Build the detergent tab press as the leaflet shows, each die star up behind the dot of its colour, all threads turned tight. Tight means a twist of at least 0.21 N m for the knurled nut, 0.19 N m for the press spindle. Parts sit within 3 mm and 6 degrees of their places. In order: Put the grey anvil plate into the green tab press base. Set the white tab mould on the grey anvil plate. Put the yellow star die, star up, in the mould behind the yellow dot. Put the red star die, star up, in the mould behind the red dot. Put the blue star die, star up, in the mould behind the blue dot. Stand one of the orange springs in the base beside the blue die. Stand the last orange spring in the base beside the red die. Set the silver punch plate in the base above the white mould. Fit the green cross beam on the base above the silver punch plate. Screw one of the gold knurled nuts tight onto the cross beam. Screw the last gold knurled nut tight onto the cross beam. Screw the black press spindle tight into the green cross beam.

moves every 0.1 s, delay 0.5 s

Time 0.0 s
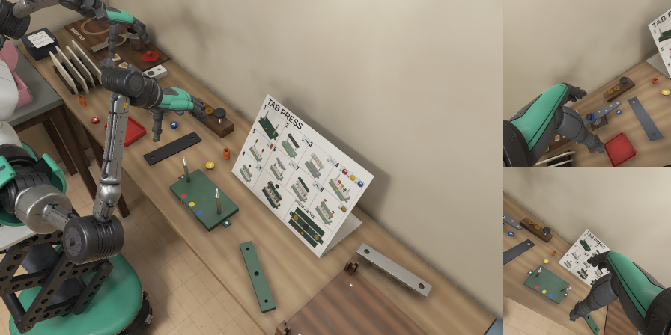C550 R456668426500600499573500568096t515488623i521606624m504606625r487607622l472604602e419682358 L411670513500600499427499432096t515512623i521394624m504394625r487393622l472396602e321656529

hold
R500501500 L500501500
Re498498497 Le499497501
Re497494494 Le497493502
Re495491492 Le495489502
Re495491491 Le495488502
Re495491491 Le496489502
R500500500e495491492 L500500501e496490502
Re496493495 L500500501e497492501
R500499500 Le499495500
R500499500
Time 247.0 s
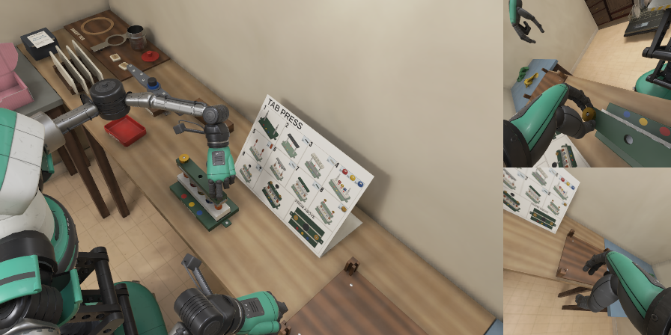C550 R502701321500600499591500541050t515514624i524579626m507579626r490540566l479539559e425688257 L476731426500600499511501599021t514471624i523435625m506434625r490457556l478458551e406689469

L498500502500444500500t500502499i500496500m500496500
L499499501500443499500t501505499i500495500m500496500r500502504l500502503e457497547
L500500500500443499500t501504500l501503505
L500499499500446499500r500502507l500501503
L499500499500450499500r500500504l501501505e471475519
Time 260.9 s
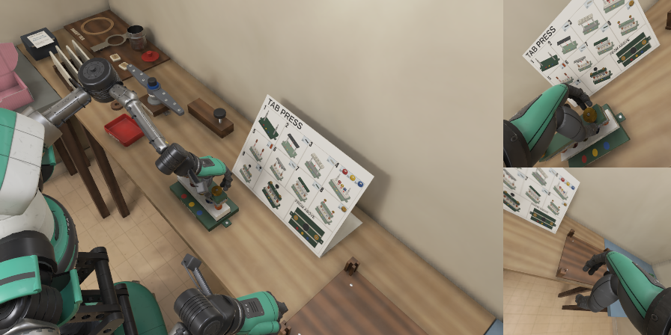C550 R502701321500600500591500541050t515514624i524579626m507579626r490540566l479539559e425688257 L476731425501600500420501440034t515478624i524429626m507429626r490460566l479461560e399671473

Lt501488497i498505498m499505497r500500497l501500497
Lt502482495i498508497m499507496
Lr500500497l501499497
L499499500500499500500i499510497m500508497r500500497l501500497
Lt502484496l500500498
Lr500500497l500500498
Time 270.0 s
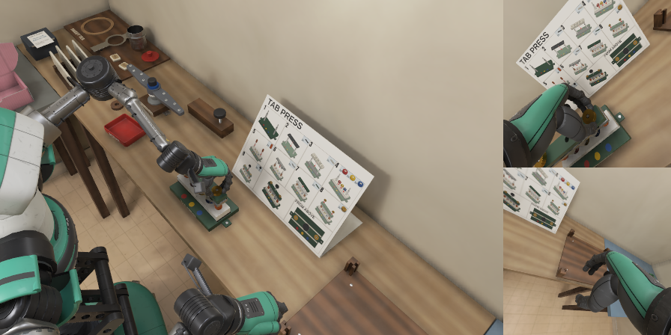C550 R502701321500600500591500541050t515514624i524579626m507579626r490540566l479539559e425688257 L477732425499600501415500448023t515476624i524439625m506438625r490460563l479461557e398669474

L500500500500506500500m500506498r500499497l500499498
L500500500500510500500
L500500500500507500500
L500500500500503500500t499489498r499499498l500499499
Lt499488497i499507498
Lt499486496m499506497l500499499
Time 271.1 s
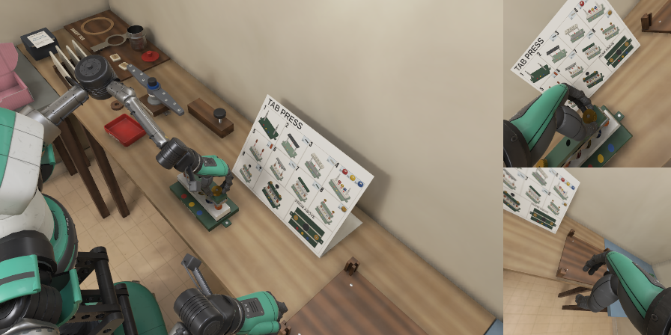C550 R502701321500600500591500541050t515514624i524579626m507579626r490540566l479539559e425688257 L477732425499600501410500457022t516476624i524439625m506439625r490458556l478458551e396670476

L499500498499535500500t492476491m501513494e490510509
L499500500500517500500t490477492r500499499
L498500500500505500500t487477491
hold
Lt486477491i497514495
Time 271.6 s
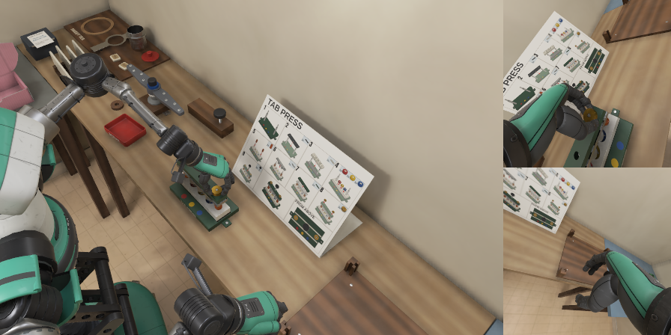C550 R502701322500600499591500541050t515514624i524579626m507579626r490540566l479539559e425689257 L477732425500600501401500514018t522471624i523438625m505439625r490457556l478458551e388675484

L499500501500507501500
L499500501500519501500t485477491i498513495
L499500502500519500500
L499500503500510500500t483478491i498510496m500515493
Li499505498
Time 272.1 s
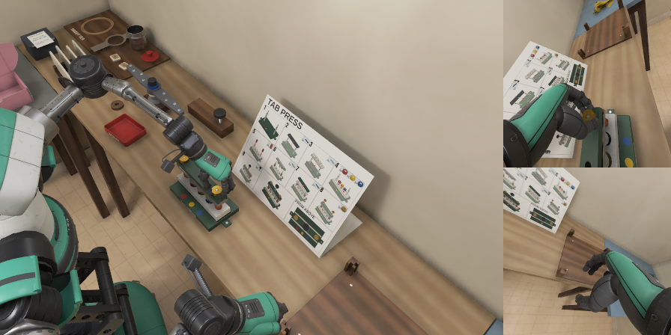C550 R502702321500600500591500541050t515514624i524579626m507579626r490540566l479539559e425688257 L477732425500600500407500536016t524471623i524440625m505439625r490457556l478458551e387676485

hold
Lt489480492
Lt495491497i499502499m500508497
Lt500501500i499500500m500501500
Li500499500m500499500
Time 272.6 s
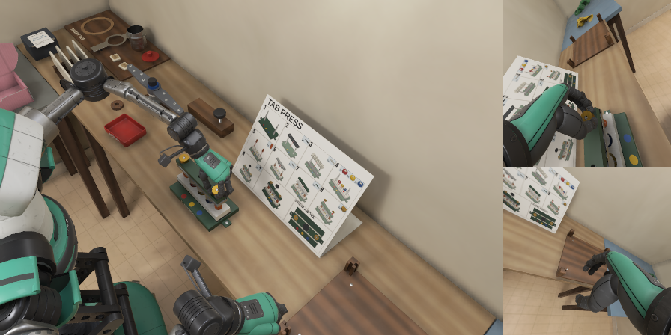C550 R502701321500600500591500541050t515514624i524579626m507579626r490540566l479539559e425688257 L476732423500600500417500555013t520469623i523445623m506438625r490457556l478458551e387680485

Lt498502500i500499500m500499500
Lt497502500i500499500m500498500
Lt497503500i499498500m500497500
Lt494508500i500489500m500492499r500501502l500501501
Lt493508501i500487501m501492500r500502506l501502505
Lt494506501i500487501m501495500r500502504l500502504
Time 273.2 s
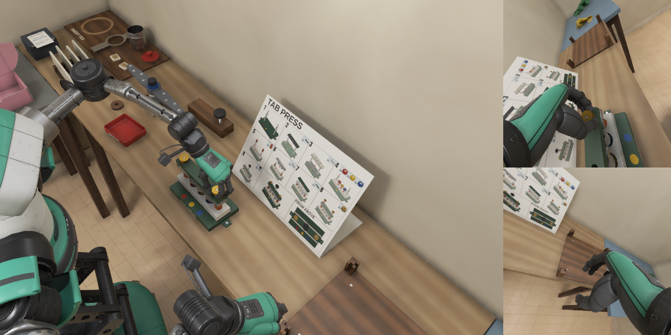C550 R502701321500600500591500541050t515514624i524579626m507579626r490540566l479539559e425688257 L476731424500600500417500555017t523471623i524442624m505436626r490457556l478458551e387680485

Lt497500501i500496501r500503504l501502506
Lr500502504
Lt500497500i500502500l501500504
Ll500500502
Lm500501500r500500502
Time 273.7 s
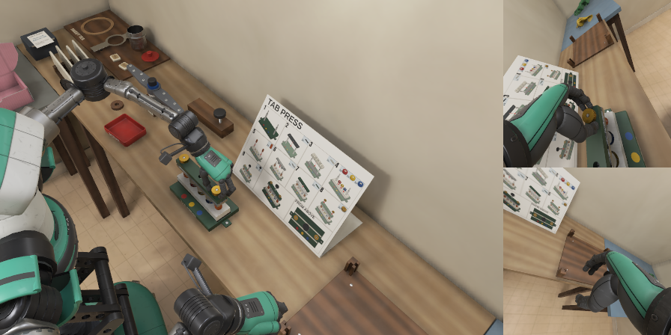C550 R502701321500600500591500541050t515514624i524579626m507579626r490540566l479539559e425688257 L477732425500600500417500555036t516480624i524429625m506428625r490458560l479460554e387680486

Lt500498500i500501500r500499502
Lt500494500i500505500m500505500
hold
Lt500495500i500505500m500505500
Lt500495500i500505500m500505500
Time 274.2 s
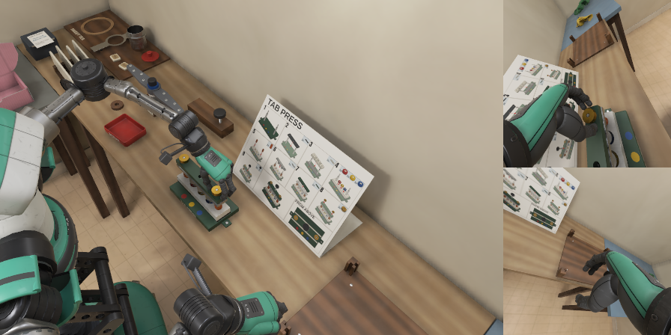C550 R502701321500600500591500541050t515514624i524579626m507579626r490540566l479539559e425688257 L477731425500600500416500555036t515479624i524428625m506428625r490461565l479461560e387679485

Lt500494500i500505500m500505500
Lt500499500i500505500m500501500
Lt500497499i500501499m500501499
Lt501490497i499503498m500504498r500500499l500500499
Lt502483495i499506498m499507497r500500497l501500497
Lt502480494i499508498m499509497
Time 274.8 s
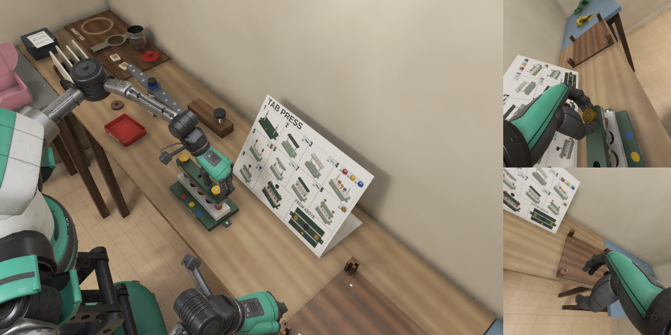C550 R502701321500600500591500541050t515514624i524579626m507579626r490540566l479539559e425688257 L477731425500600500416500555024t515474625i524436626m506434626r490460566l479461560e387679485

Lt502481495r500500497l501499497
Lr500500497l501500497
Lr500500497l500500498
Lr500500497l500500498
hold
L500500500500509500500t503473491i498511497m500513495r500499497l500499498
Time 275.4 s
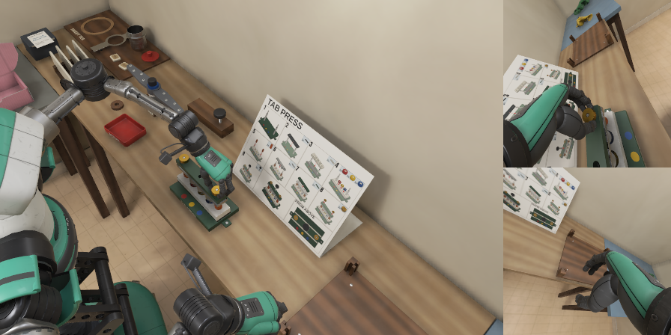C550 R502701321500600500591500541050t515514624i524579626m507579626r490540566l479539559e425688257 L476731425500600500416500555021t515472624i524437625m506435625r490460563l479461557e387679485

L500500501500522500500t503470489i498513496m500514494
L500500501500522500500t502470488i498514495m500515494l500499498
L500500500500512500500t499474491i498513496m500512495r499499498
Lt497472489i497514495m499513494l500499499
Lt496470488r500499499
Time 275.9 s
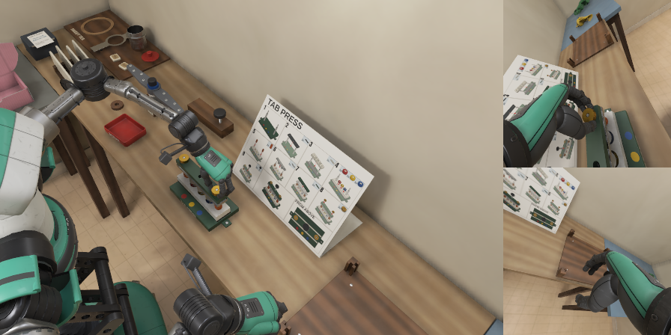C550 R502701321500600500591500541050t515514624i524579626m507579626r490540566l479539559e425688257 L476731425500600500419500559020t515472624i524438625m506435625r490460559l479460553e387680485

Lr500498499
L500500500500506500500i498515495e503499498
L500500500500516500500
L500500500500516500500t495471489
L500500500500509500500
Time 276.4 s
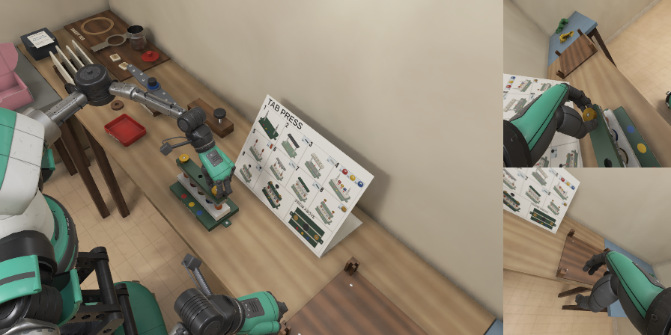C550 R502701321500600500591500541050t515514624i524579626m507579626r490540566l479539559e425688257 L477731425500600500433500574019t519471624i523437625m505437625r490458556l478459551e389683485

Lt492471488i498516494m501512495
hold
Lt490471488
L500500500500506501500
L500500500500514501500t489471488
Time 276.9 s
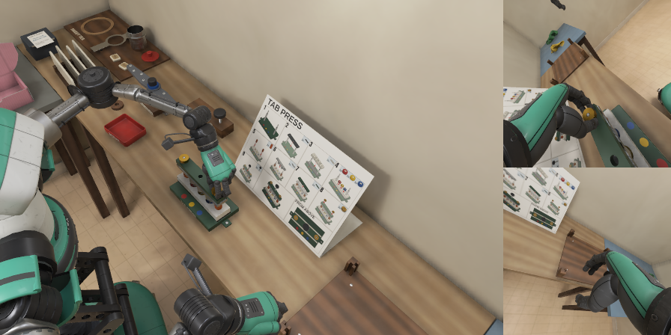C550 R502701321500600500591500541050t515514624i524579626m507579626r490540566l479539559e425688257 L477732425500600500447500585018t521471624i523437626m505438624r490457556l478459551e391685483

L500500500500514500500
Lt487471488
L500500501500503500500
Lt485471488
L500500501t488472489i499515495m500511496
Lt495487496i499507498m500505498
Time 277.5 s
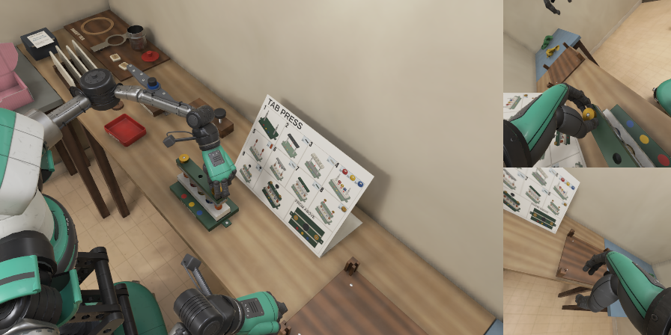C550 R502701321500600500591500541050t515514624i524579626m507579626r490540566l479539559e425688257 L477732425499600500457500590019t522471624i523437625m506438625r490457556l478459551e393687482

Lt500501500i499499500m500501500
Li499498500m501500500
Lt499502500i499498500m501499500
Lt498502500i499498500m500498500
Lt499503500i499497500m500497499
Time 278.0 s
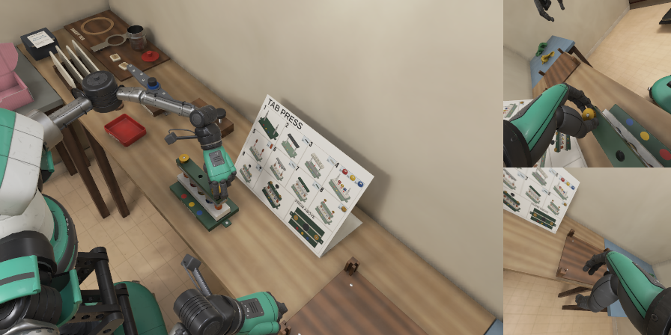C550 R502701321500600500591500541050t515514624i524579626m507579626r490540566l479539559e425688257 L476732425499600500460500592018t522470624i525438625m505437625r490457556l478459551e394687482

Lt496507500i500493500m500492500r500501502l501502502
Lt494506500i501493500m501492500r500502506l500502505
Lt494503500i501493500m501496500r500501504l500502505
Lr500503504l500501503
Lm500501500r500502504l501500502
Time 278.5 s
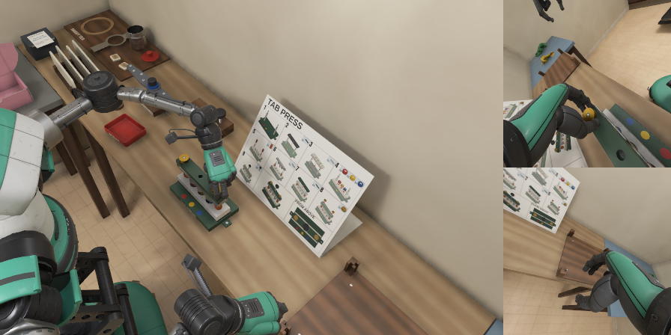C550 R502701321500600500591500541050t515514624i524579626m507579626r490540566l479539559e425688257 L477732425500600500460500592025t523474624i523433626m505435625r490457556l478459551e394687481

Li500501500
Lt499499500i500503500l501500502
Lr500500502l500500502
Lt499500500i500501500m500499500r500499501
L500499500t499501500r500499501l500500501
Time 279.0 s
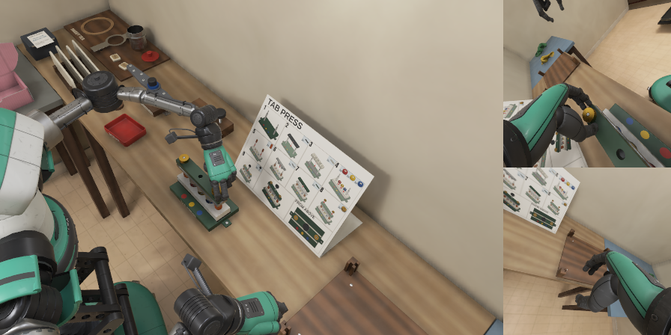C550 R502701321500600500591500541050t515514624i524579626m507579626r490540566l479539559e425688257 L477732425499600500460500592038t516479624i524425625m506428625r490460562l478461556e394687481

L500498500t500501500r500499501
L500494500m500499500
L500489500
L499486500
L499487500
L500491500
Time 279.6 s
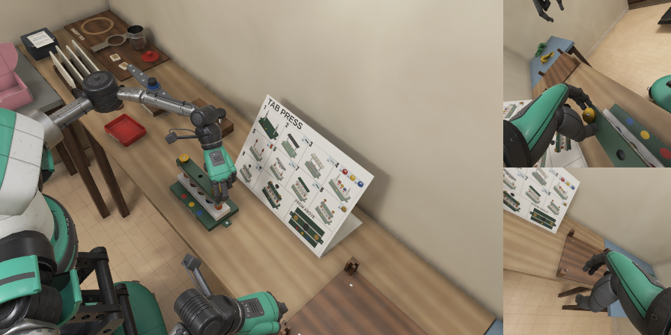C550 R502701321500600500591500541050t515514624i524579626m507579626r490540566l479539559e425688257 L477731425499600500460500592037t515479624i524427625m506427625r490460566l479461559e394687481

hold
hold
L500497500500499500500e499495500
L500486500500495500500t500506500i500494500m500494500e497489501
L499474501500491500500t500511500i500489500m500489500e495485502
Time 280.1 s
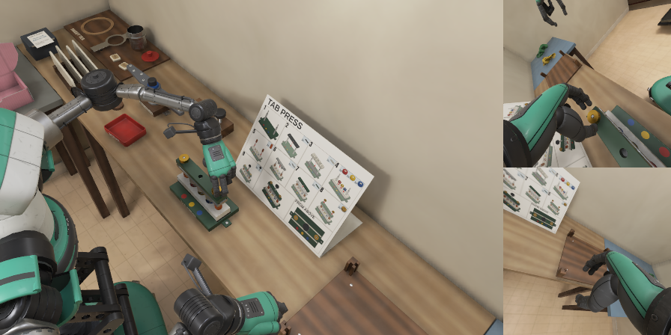C550 R502701321500600500591500541050t515514624i524579626m507579626r490540566l479539559e425688257 L476726425500600500460500592038t515479624i524427625m506427625r490460566l479461559e394685481

L499469506500486500500t500510500e492484504
L499470513500483500500e488483506
L499479522500481500500
L499488528501481500500
L498495532501482500500
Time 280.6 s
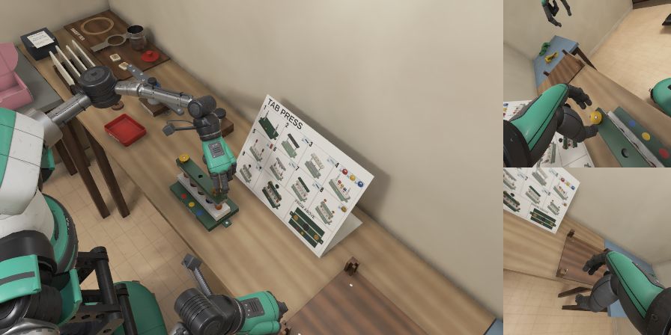C550 R502702321500600500591500541050t515514624i524579626m507579626r490540566l479539559e425688257 L477720426499600500454500589049t515485625i524421626m506421625r490460566l479461559e393681481

L499497534500482500500
L499500535500481500500
L499501536500481500500e480496509
L498502537500481499500
L499503537501481499500
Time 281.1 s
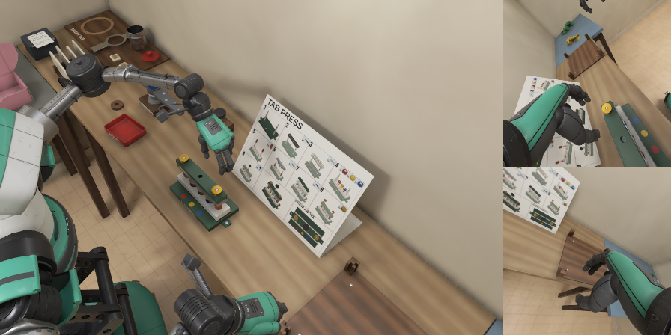C550 R502701321500600500591500541050t515514624i524579626m507579626r490540566l479539559e425688257 L476710438499600501427499569059t515490624i524416625m506416625r490460566l479461559e384675486

L499503537501482500500
L499504538500482500500
L498504538500481500500
L498504538500481500500e489499503
L499503538501481500500e491497502
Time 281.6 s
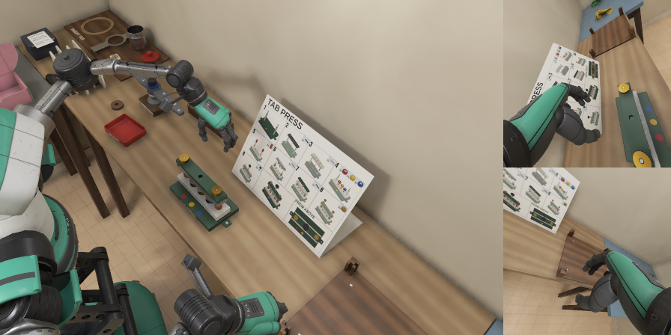C550 R502701321500600500591500541050t515514624i524579626m507579626r490540566l479539559e425688257 L476711457500600500408500539060t515490624i524416625m506416625r490460566l479461559e375675491

L499503538501482500500e494497501
L498505537501482500500
L499504538500481500500
L499503537500481500500
L499505537501481500500
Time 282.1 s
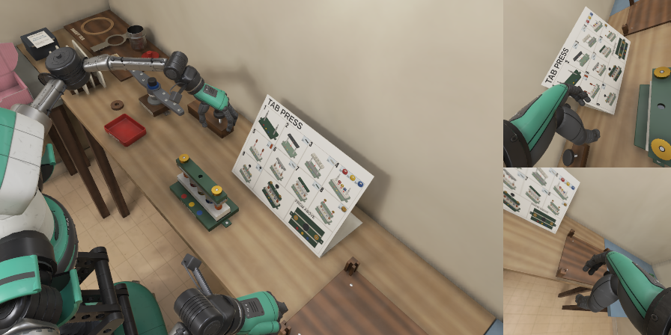C550 R502701321500600500591500541050t515514624i524579626m507579626r490540566l479539559e425688257 L475713478500600500400500505060t515490624i524416625m506416625r490460566l479461559e369675493

L499506536501481500500
L499506535501482500500
L499508534501482500500
L499510534500481500500e506499499
L499512532500481499500e507499498
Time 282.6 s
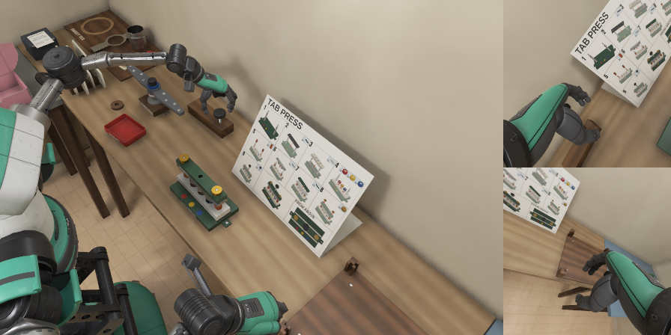C550 R502701321500600500591500541050t515514624i524579626m507579626r490540566l479539559e425688257 L475716498499600500405499470060t515490624i524416625m506416625r490460566l479461559e367675493

L499515528501481499500
L499525520501482500500
L499532513501482500500
L500532507500485500500
L500527502500489500500
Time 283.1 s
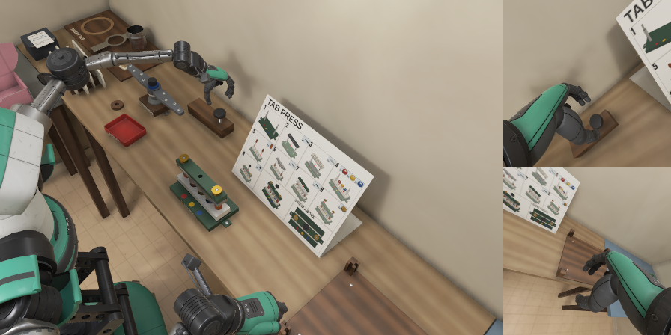C550 R502701321500600500591500541050t515514624i524579626m507579626r490540566l479539559e425688257 L474721517500600500421500439060t515490624i524416625m506416625r490460566l479461559e370675493

L500516500
hold
hold
hold
hold
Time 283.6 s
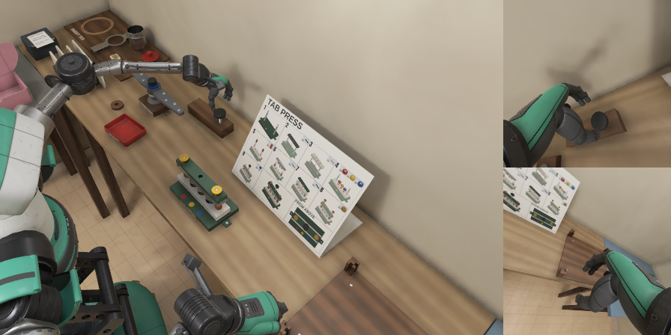C550 R502701321500600500591500541050t515514624i524579626m507579626r490540566l479539559e425688257 L474736524500600500442500419060t515490624i524416625m506416625r490460566l479461559e375680492

hold
L497507499500499500500
L495514497e496500501
L497517498
L499514499500500499500
L500510500
L500503500
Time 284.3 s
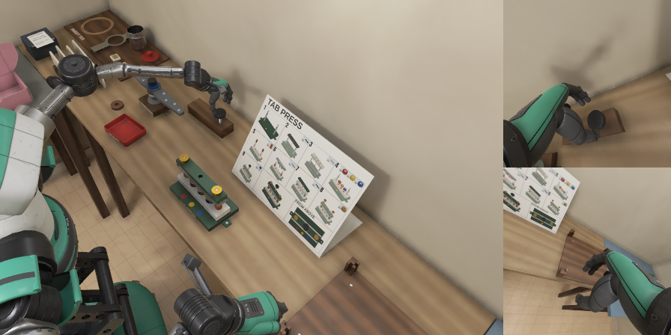C550 R502701321500600500591500541050t515514624i524579626m507579626r490540566l479539559e425688257 L474737523500600500443500418060t515490624i524416625m506416625r490460566l479461559e375681492

hold
Lt500496500i500503500m500503500
Lt500494500i500505500m500505500
Li500505500
Lt500496500i500505500m500505500
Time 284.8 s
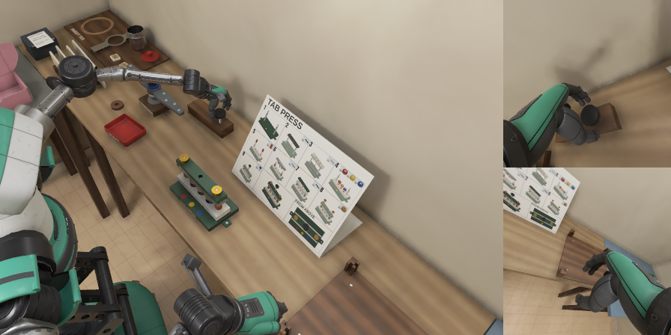C550 R502702321500600500591500541050t515514624i524579626m507579626r490540566l479539559e425688257 L473744523500600500443500418060t515490624i524416625m506416625r490460566l479461559e375682492

Lt500496500i500505500m500505500
Lt500496500i500505500m500505500
Lt500496500i500505500m500505500
Lt500496500i500505500m500505500
Lt500501500i500506500m500505500
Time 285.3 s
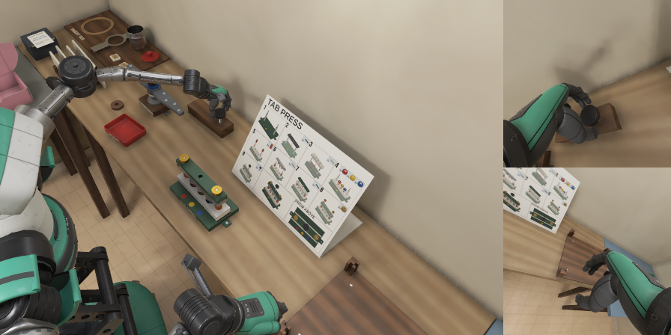C550 R502701321500600500591500541050t515514624i524579626m507579626r490540566l479539559e425688257 L473744523500600500443500418048t515485624i524422625m506421625r490460566l479461559e375682492

Lt500496499i500502499m500501499
Lt501487498i499504499m500504499r500500498l500499498
Lt501479495i499507498m500507497r500500497l501500497
Lt501479495i499509498m500508497l501500497
Lt501480495i499511498m500510497r500500497l501499498
Lr500500497l500500498
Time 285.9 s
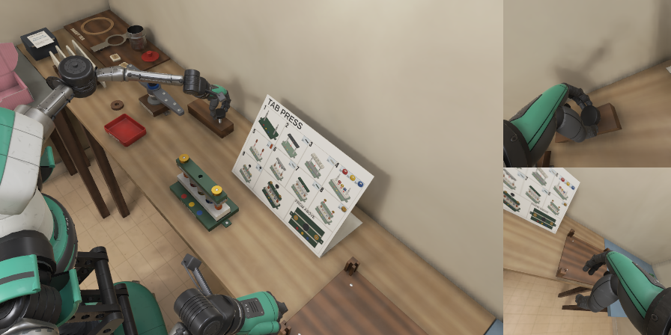C550 R502701321500600500591500541050t515514624i524579626m507579626r490540566l479539559e425688257 L473744523500600500443500418039t515483625i524429626m506428626r490460566l479461559e375682492

Lr500500497l500500498
Lr500500497l500500498
L500498500
L499488500r500499497l500499498
L499477500
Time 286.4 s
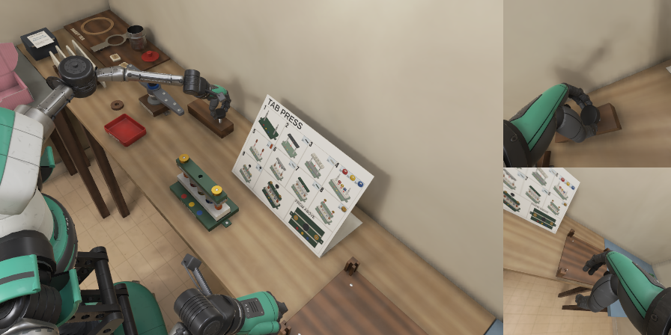C550 R502701321500600500591500541050t515514624i524579626m507579626r490540566l479539559e425688257 L473744523500600500443500418036t515479624i524428625m506427625r490460562l479460556e375682492

L499471499
L499470495r499499499l500499499
L497474479
L495479461500501501500e492487501
L493482452500502501500t502480495r500499499e492488500
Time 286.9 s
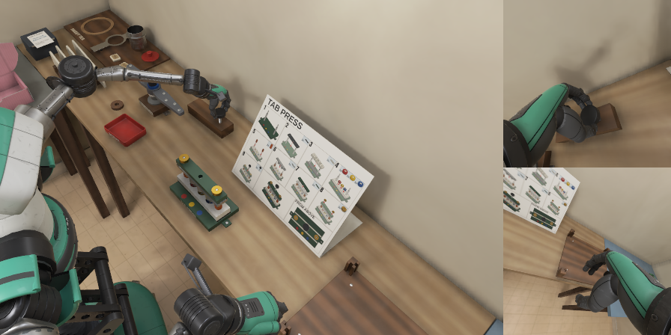C550 R502701321500600500591500541050t515514624i524579626m507579626r490540566l479539559e425688257 L473741523500600500443500418036t515479624i524428626m506427625r490459558l479460553e374680492

L493483449500502500500e494491500
L493483449500502500500e496491499
L493484449500502501500e501489497
L493484449500503501500e503488496
L493484448e505488495
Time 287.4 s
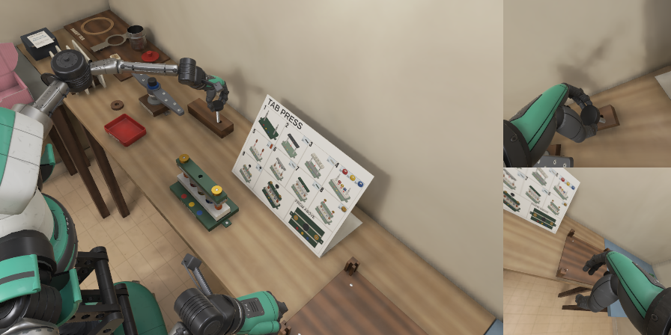C550 R502702321500600499591500541050t515514624i524579626m507579626r490540566l479539559e425688257 L471728511500600500442500418036t515479624i524428626m506427625r490458557l478458551e371675492

L493485448499502500500e508490494
L494485448499502500500e511488492
L494484449500502501500
L493484449500502501500
L492486449499503500500
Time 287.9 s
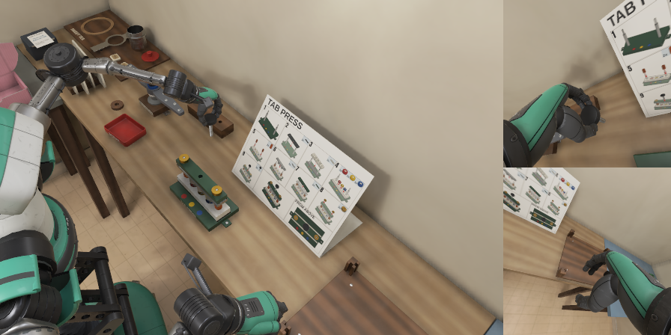C550 R502701321500600500591500541050t515514624i524579626m507579626r490540566l479539559e425688257 L467719484500600501439501421036t515479624i524428626m506427625r490458556l478458551e371669491

L493489451
L495499464500501501500e514491489
L498507479500501501500e509495493
L499507492
hold
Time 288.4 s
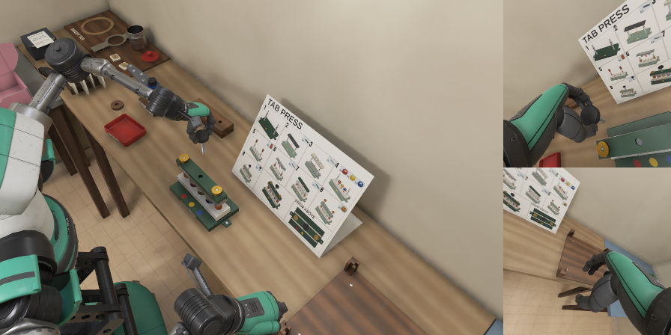C550 R502701321500600500591500541050t515514624i524579626m507579626r490540566l479539559e425688257 L464711457500600501436501423036t515479624i524428626m506427625r490458556l478458551e378663486

hold
hold
L504502495
L507505491
L505504493
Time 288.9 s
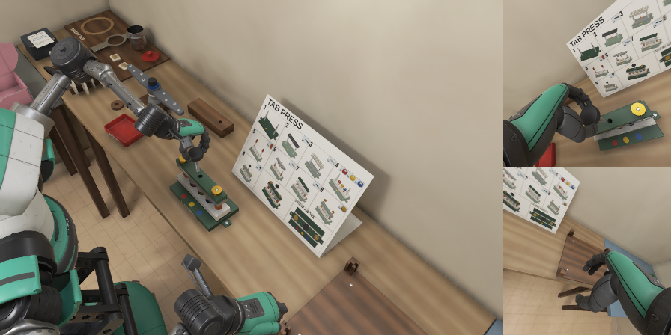C550 R502702321500600500591500541050t515514624i524579626m507579626r490540566l479539559e425688257 L462711443500600500435500424036t515479624i524428626m506427625r490458556l478458551e382661482

L502501497t503480496i498511497
hold
hold
L499502500
L499504500
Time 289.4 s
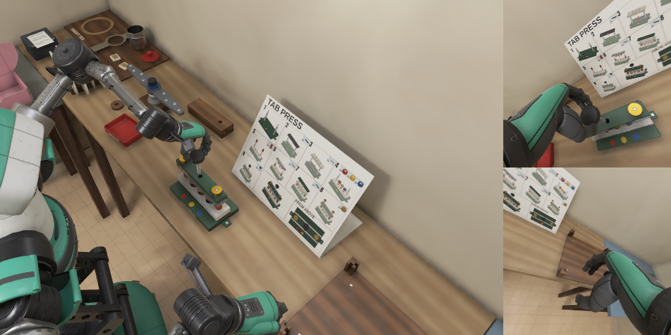C550 R502701321500600500591500541050t515514624i524579626m507579626r490540566l479539559e425688257 L463713441500600500435500424036t515479624i524428626m506427625r490458556l478458551e385661481

L499505500
L499504501
L500504501
L500503500
L500502499t500479495
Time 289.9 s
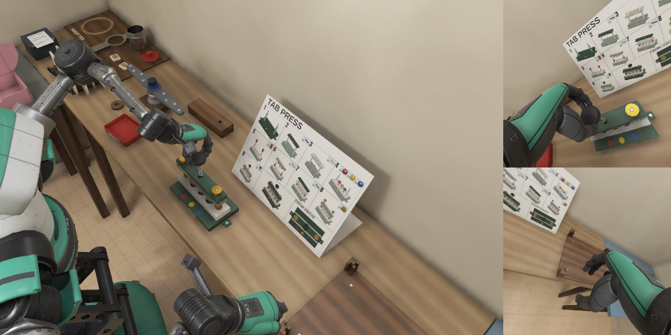C550 R502701321500600500591500541050t515514624i524579626m507579626r490540566l479539559e425688257 L463713440500600500435500424036t517480625i524429625m506428625r490458556l478458551e385661481

hold
hold
hold
L500501500
L500503500
